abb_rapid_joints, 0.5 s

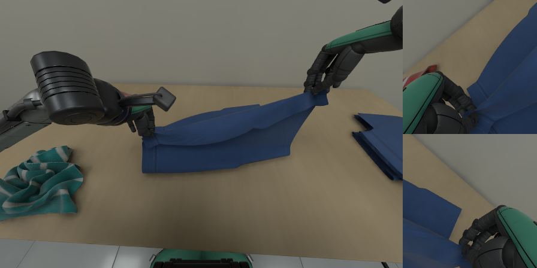R joints -45 100 87 127 85 -83 46, 467 -263 1031, 0 0 -100, 100 3 0, 0, tips 17 48 121, 25 57 126, 4 55 124, -12 50 122, -28 52 109. L joints 71 54 -48 141 51 -104 69, 435 143 916, 0 1 -100, -100 -4 0, 0, tips 16 -45 121, 18 -59 126, 4 -56 125, -13 -51 121, -28 -53 109. Torso joints 159. Base. Head 0 35. Camera 189 1 1196, 66 0 -75, 0 -100 0
T_ROB_R: MoveAbsJ [-44.6,100.4,87.0,126.7,85.2,-83.0,45.9], vmax, fine, tool0;
T_ROB_R: g_MoveTo 0.0;
T_ROB_R: Set_thumb [16.9,48.3,120.5];
T_ROB_R: Set_index [24.6,57.3,125.9];
T_ROB_R: Set_middle [3.9,54.7,124.3];
T_ROB_R: Set_ring [-12.2,50.0,122.1];
T_ROB_R: Set_little [-28.1,51.9,108.8];
T_ROB_L: MoveAbsJ [71.2,53.8,-48.3,140.8,51.1,-104.2,69.3], vmax, fine, tool0;
T_ROB_L: g_MoveTo 0.0;
T_ROB_L: Set_thumb [16.0,-44.9,121.4];
T_ROB_L: Set_index [17.6,-59.1,125.8];
T_ROB_L: Set_middle [3.6,-55.9,124.7];
T_ROB_L: Set_ring [-12.6,-51.0,121.3];
T_ROB_L: Set_little [-28.0,-53.2,109.1];
Set_torso [159.3];
Set_base [0.0,0.0,0.0];
Set_head [0.0,35.1];

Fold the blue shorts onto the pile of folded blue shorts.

T_ROB_R: MoveAbsJ [-44.5,100.3,87.0,126.8,85.4,-83.1,45.9], vmax, fine, tool0;
T_ROB_R: Set_thumb [19.8,71.7,106.9];
T_ROB_R: Set_index [19.4,36.1,116.1];
T_ROB_R: Set_middle [4.4,47.3,120.6];
T_ROB_R: Set_ring [-12.2,50.8,122.1];
T_ROB_R: Set_little [-28.0,51.9,108.9];
T_ROB_L: MoveAbsJ [71.3,53.7,-48.3,141.0,51.2,-104.4,69.4], vmax, fine, tool0;
T_ROB_L: Set_thumb [19.6,-70.9,106.7];
T_ROB_L: Set_index [20.2,-38.0,116.7];
T_ROB_L: Set_middle [4.6,-46.7,120.1];
T_ROB_L: Set_ring [-12.6,-51.7,121.2];
Set_base [1.3,0.0,0.0];
